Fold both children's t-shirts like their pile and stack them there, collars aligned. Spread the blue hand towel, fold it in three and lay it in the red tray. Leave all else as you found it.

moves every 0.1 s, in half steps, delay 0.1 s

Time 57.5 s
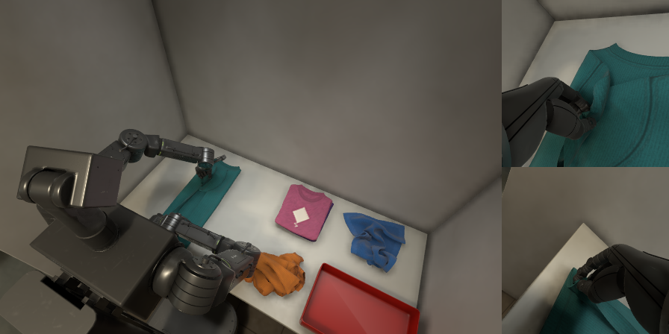C552 R397764370485599509414483548000t514541601i523547606m503547605r490542603l477544592e491720324 L446762440514597480555475421000t514465603i518451605m504453605r489457603l476455591e391674408

R499498498497500495500t500482504i497506500m500506500r500509500l499508500 L502496496508500505500t499510501i500495500m500493501r500492499l500492500
R499498498497500495500t500491501i499503500m500503500r500504500l500504500 L500496496508500505500t499507501i500498500m500497501l500494500
R499500498496500493500t500492500i500507500m500506500r500507500l500508500 L500496496508500505500t499510501i500493500m500493500r500492500l500494500
R501500497496500493500t500500499i500501500m500501500r500501500l501502500 L501496497505500504500t499504501i500497500m500498500r500495500
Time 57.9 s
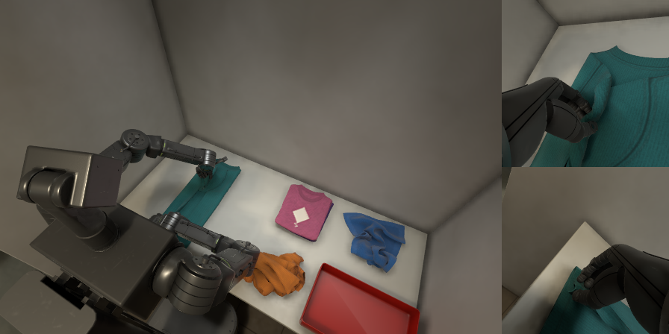C552 R397764370488599507414486548014t512525605i517552605m503552605r490552602l476553592e490719325 L446762440511598484556481420011t513472604i518449605m504448605r489450602l476448592e393674407

R501498497496500493500t500496500i500506500m500506500r500506500l500506500 L502496496505500504500t500507500i500492500m500493500r500492500l500491500
R501498497497500492500t500499500i500502500m500502500r500502500l500502500 L504498495505500504500t500502500i500498500m500498500r500497500l501496500
R502498496497500492500t500496500i500504500m500504500r500505500l500505500 L507498493505502504500t500506500i500494500m500494500r500494500l501493500
R508500495496500490500t500498500r500502500l500502500 L514498489505502504500t500502500i500499500m500498500r500498500l500498500
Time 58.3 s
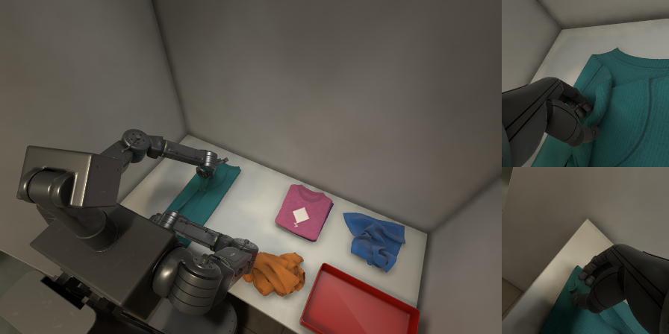C552 R397764370492600505413490549022t512522605i517557605m503557605r490557603l477558592e489719326 L446761440509599487556484419023t513479605i518442605m504443605r489442602l477440592e394673407

R520498487495500492500t500498500i500502500m500502500r500502500l500502500 L529498479505506504500t500504500i500496500m500496500r500496500l500496500
R535498480494500490500t500498500i500502500m500502500r500501500l500501500 L545500470507512503500t500502500i500499500m500499500r500499500l500499500
R545498477495500492500r500501500 L552500465504516502500t500503500i500497500m500498500r500498500l500498500
R546496476t500498500i500502500m500502500r500502500l500502500 L549496465504518502500m500498500r500498500l500498500
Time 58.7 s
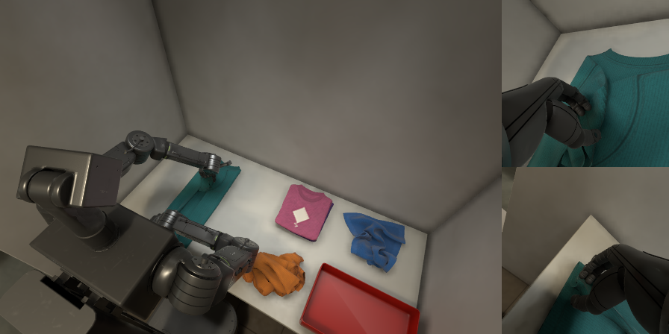C552 R400764368497600502413497549026t512520605i517559606m503559605r490559603l477561592e491718327 L450761437506599490554488417030t512482605i518439605m504439605r489439602l477437592e398674406

R547486480498504497500 L536486468503520501500t500502500e525488494
R543472485499510498500t500498500i500502500m500502500r500502500l500503499 L528474469502524499500t500502500i499498500m500498500r500498500l500498500
R539454490499518498500r500502500 L516456469500526500500t500502500m500498500r500498500l500498500
R538442493500522500500t501498500i500502500m500502500 L509444469500528500500t500502500i500498500m500498500r500498500l500498500
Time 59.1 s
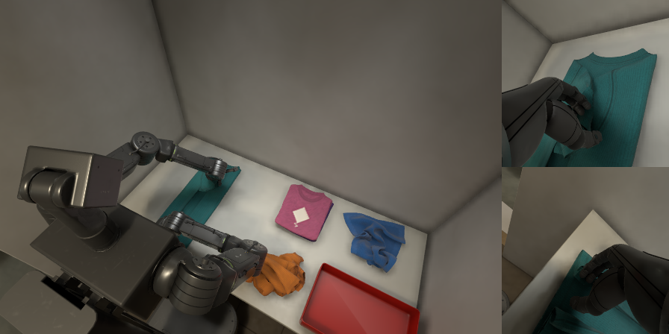C552 R409762365499600500414499551030t512518604i517561606m503561605r489561603l477563592e497717324 L458760432504600491544490411035t512484605i518437605m504437605r489437602l477435592e402673404

R533440496500522500500t501498500r500502500l500501500 L502442473500526500500r500498500
R525448499500518500500 L498450478500520500500m500499500
R514468500499512498500t500499500 L498468485500512500500
R507484500
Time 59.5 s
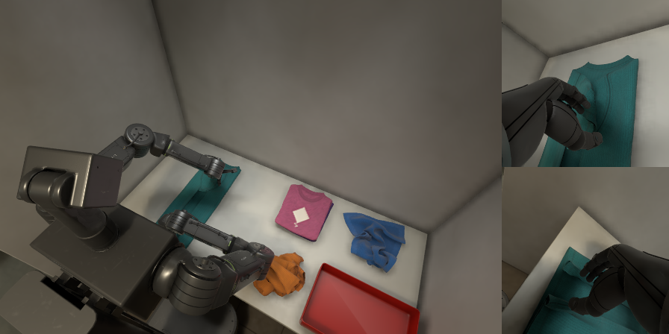C552 R414752364499600500421499561034t513516604i517563606m503563605r489564603l476565591e502716321 L459751427503600491530490405038t512486605i518435605m503435605r489434602l477433592e399666407

hold
hold
hold
hold
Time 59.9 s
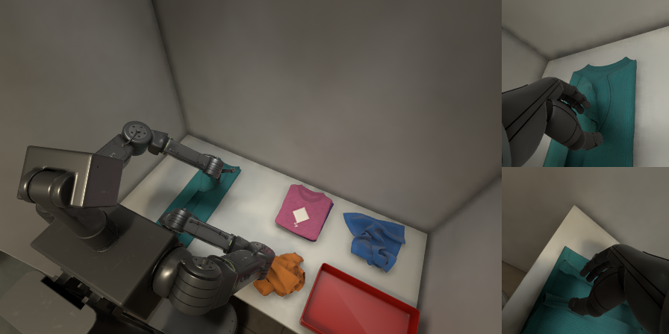C552 R416750365500600500422500563035t513516604i517563606m503563605r489564603l476565591e502716321 L458749426503600491527490404039t512486605i518435605m503435605r489434602l477433592e398664408

hold
L497500499
R499500498
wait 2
R499498498e503494505 L499498498
R499488498e505486504 L499488498e502488499
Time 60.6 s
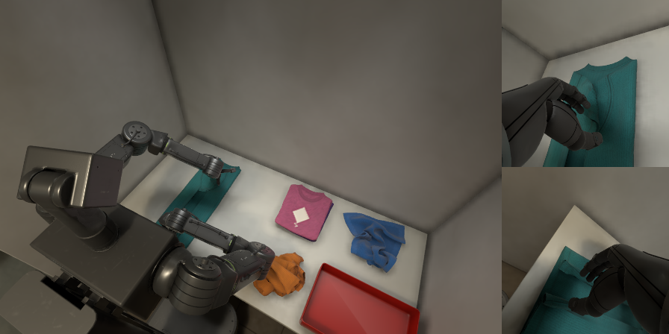C552 R415750365500600500422500563035t513516604i517563606m503563605r489564603l476565591e502716321 L458749427503600491527490404039t512486605i518435605m503435605r489434602l477433592e398664408

R499472498e505470504 L499472498e502472499
R499458498e503456501 L499456498e502456499
R499452498e502450499 L499450498e502452499
R499458498e502458499 L499458498e502460499
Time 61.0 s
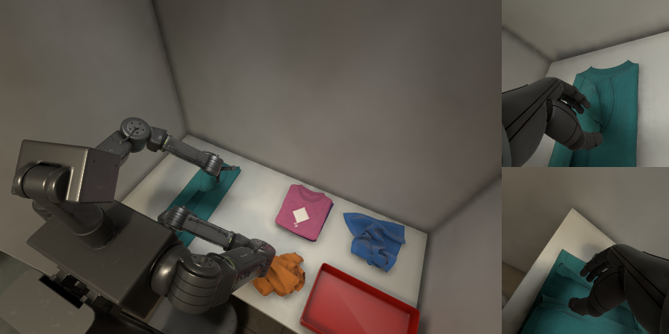C552 R415745365500600500422500563035t513516604i517563606m503563605r489564603l476565591e502712322 L458744427503600491527490404039t512486605i518435605m503435605r489434602l477433592e398660408

Re502474499 Le502476499
hold
hold
hold
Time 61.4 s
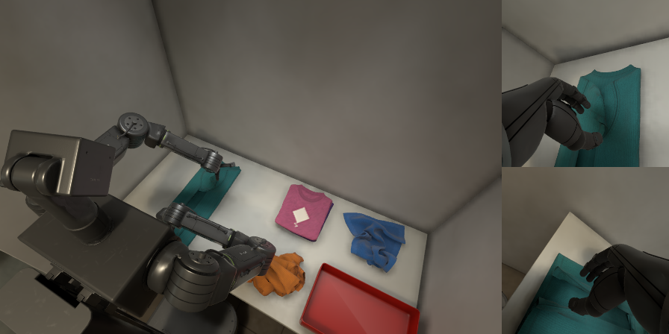C552 R415741365500600500422500563035t513516604i517563606m503563605r489564603l476565591e502706322 L458740427503600491528490404039t512486605i518435605m503435605r489434602l477433592e398655407

L501496497
hold
hold
B497500501
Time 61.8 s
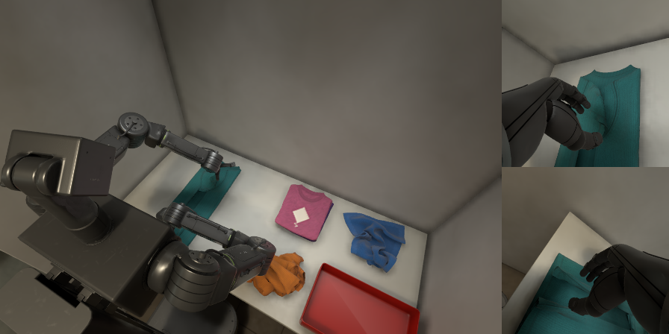C552 R415741365500600500422500563035t513516604i517563606m503563605r489564603l476565591e502706322 L458740427503600491528490404039t512486605i518435605m503435605r489434602l477433592e398655407

B488498505
B475496509
L495494492500500500500 B462495514
R496496486503500501500 L495492489 B452494518
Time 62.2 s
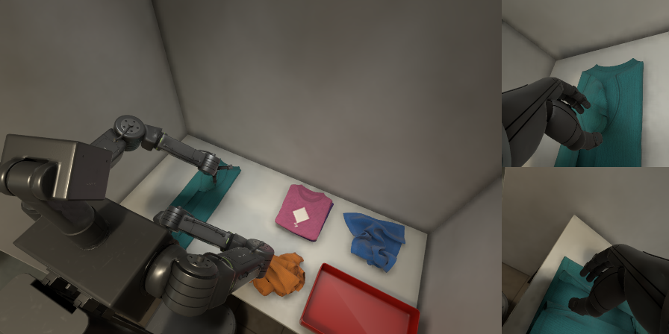C552 R412742359500600499421500562035t513516604i517563606m503563605r489564603l476565591e500707318 L454741422503599490529490405039t512486605i518435605m503435605r489434602l477433592e395655403

B444492522
B438491524
B436490524
B437491524
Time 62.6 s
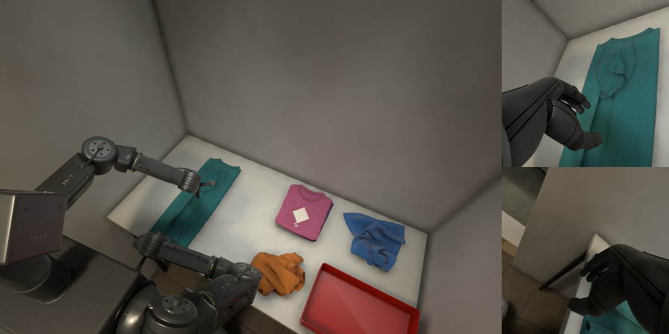C552 R400741334500600500417500556035t513516604i517563606m503563605r489564603l476565591e492707301 L437740400503599490535490407039t512486605i518435605m503435605r489434602l477433592e381655379

B441491523
B448492520
B457494516
R502500503 B468496512
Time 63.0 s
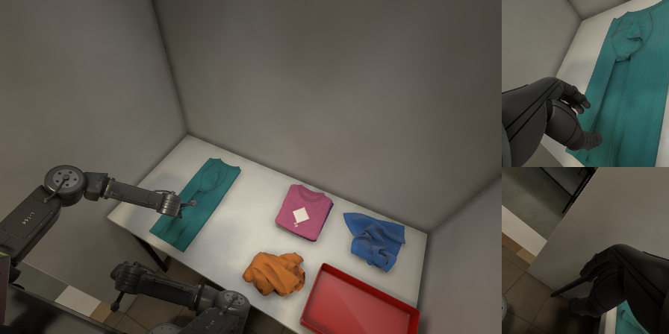C552 R390741310500600500414499551035t513516604i517563606m503563605r489564603l476565591e483707282 L423740377504600491541490409039t512486605i518435605m503435605r489434602l477433592e368655353

B480497508
hold
hold
hold
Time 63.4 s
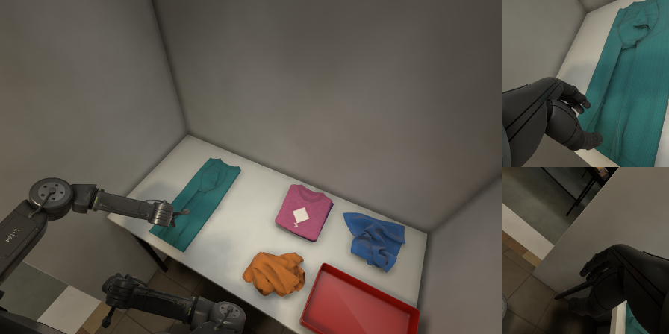C552 R387741302500600500413499549035t513516604i517563606m503563605r489564603l476565591e481706275 L419740371504600491543490410039t512486605i518435605m503435605r489434602l477433592e364655342

hold
hold
R509498499500504500500l500501500 L492496495503508501500
R524500511500510500500t500499500i500501500m500501500 L487500501503518501500
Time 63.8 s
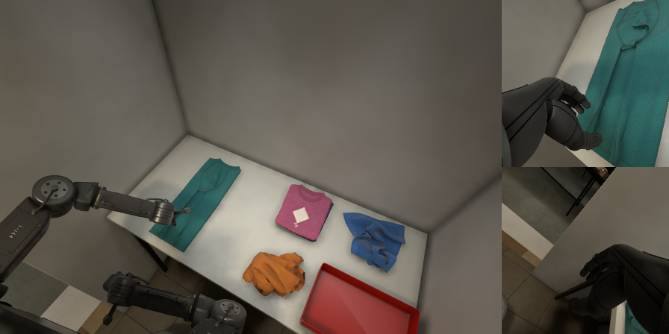C552 R388741303500600500413500549035t513516604i517563606m503563605r489564603l476565591e481707275 L419740372504599491543490410039t512486605i518435605m503435605r489434602l477433592e364655343

R543502527500518500500 L478504507506530501500
R554502534500524500500t500499500i500501500m500501500r500501500l500501500 L470506509506538501500
R560504540502528499500t500499500 L465508508506542501500
R561504542502530499500t500499500i500501500m500501500 L464508506506544501500
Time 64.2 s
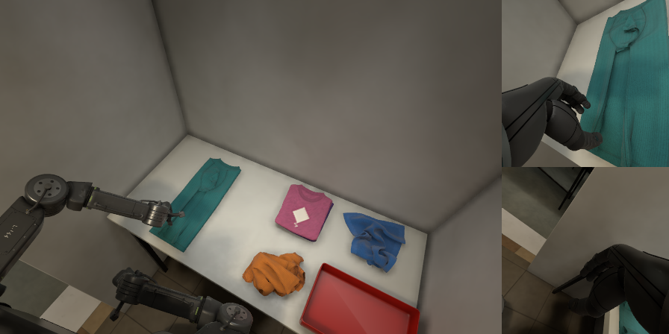C552 R395742308499600500419500558036t513515604i517564606m503564605r489564603l476566591e485706273 L416741373502600493526493404039t512486605i518435605m503435605r489434602l477433592e359654343

R559506546502530499500 L465510505507544500500
R557508547500532500500t500499500r500501500l500501500 L467512504507542500500e442510498
R553510552500532500500 L469514503506540499500e436522495
R550512554500534500500 L469514503504540500500e436528493
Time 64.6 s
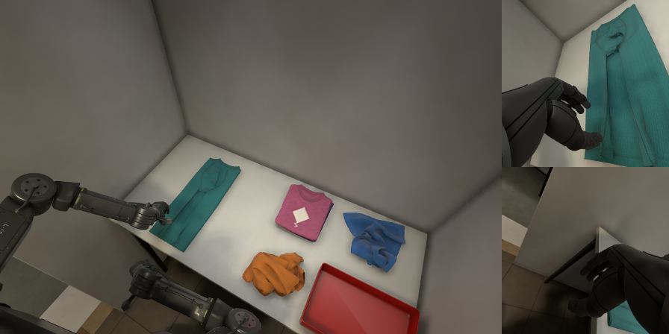C552 R405743316499600500431500572038t513514604i517565606m503565605r489565603l476567592e490705269 L410743374500600497501497400039t512486605i518435605m503435605r489434602l477433592e350653344

R548512555501534497500 L468514501504540500500
R545512557501534497500 L469516500504538500500e447516491
R543512558502536499500 L473516498504536500500e454512491
R541514562502536499500 L475518497503536498500
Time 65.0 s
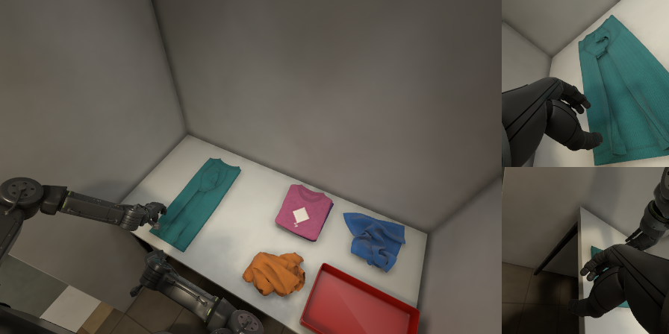C552 R413745326500600500447500585038t513514604i517565606m503565605r489565603l476567592e491705268 L405746375500600499477499403039t512486605i518435605m503435605r489434602l477433592e340657342

R538516564502538499500 L475518497503534498500e460512489
R534520566502538499500 L476520496502534499500e458520486
R531524568503540501500 L475522494502532499500
R529528569503542501500 L477524493502532499500
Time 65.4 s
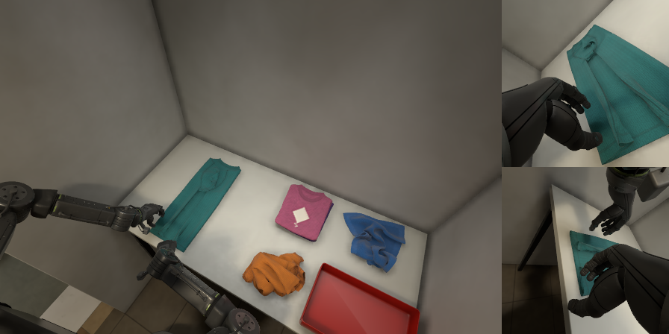C552 R420748338500600500467500594038t513514604i517565606m503565605r489565603l476567592e488706269 L401749375500600501458501409039t512486605i518435605m503435605r489434602l477433592e332659341

R528532572503542501500 L477526493502530499500
R526534571503542501500e455506526 L480528491502530499500
R520530563503538501500 L483524492502524499500
R515522550503530498500 L487518491500518500500
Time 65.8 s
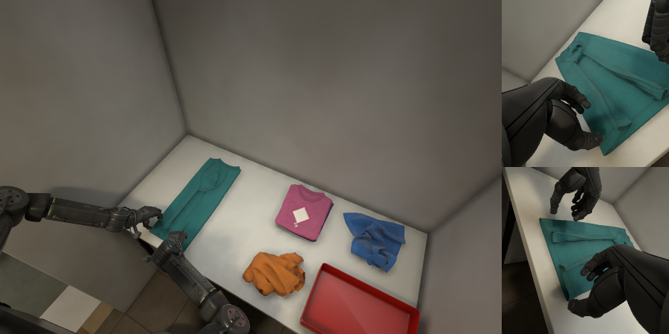C552 R424753349500600500488500599038t513514604i517565606m503565605r489565603l476567592e482708272 L397754374501600501444502417039t512486605i518435605m503435605r489434602l477433592e327662339

R508512528503518498500 L491510494500510500500
L497504495
hold
hold
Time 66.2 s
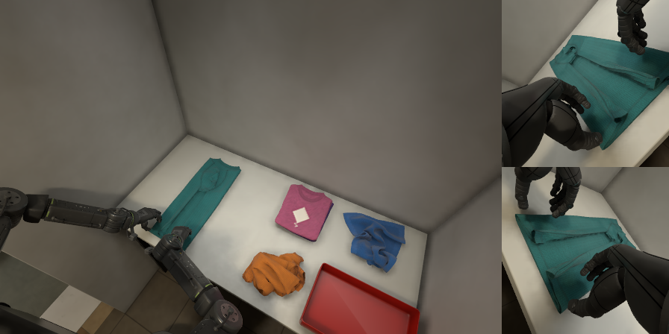C552 R426756355501600502502498600038t513514604i517565606m503565605r489565603l476567592e477708275 L395756373501600502437502422039t512486605i518435605m503435605r489434602l477433592e326663338

hold
hold
hold
L502498499
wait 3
R498508501 L503508501
R498518504 L502518503
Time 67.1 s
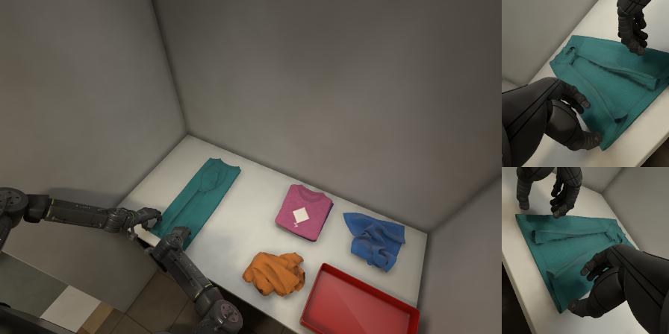C552 R426756355501600502502498600038t513514604i517565606m503565605r489565603l476567592e477708275 L395756373501600501437502422039t512486605i518435605m503435605r489434602l477433592e326663338

R496528505501500502500 L503530508
R497534507 L502534511
R498534504 L503534508
R498530501 L502530503502500499500
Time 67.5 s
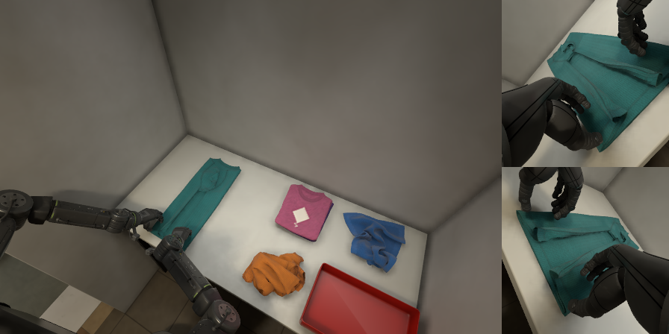C552 R425761356500600502502498600038t513514604i517565606m503565605r489565603l476567592e475709275 L396761375501600501437502422039t512486605i518435605m503435605r489434602l477433592e328666338

R500524500 L500524500
R502520499 L501520497
R501512497 L502512499
R501508497 L501510497
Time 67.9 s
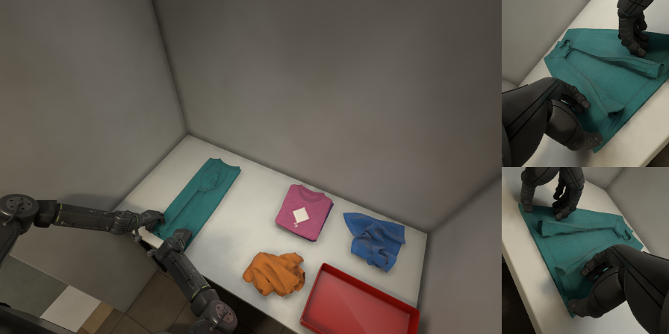C552 R425765357500600502502498600038t513514604i517565606m503565605r489565603l476567592e473710275 L396765376502600502437503422039t512486605i518435605m503435605r489434602l477433592e330670337

Ri500501500m500501500 Lt501501500
Rt500499500
Lt502501500
Li500499500
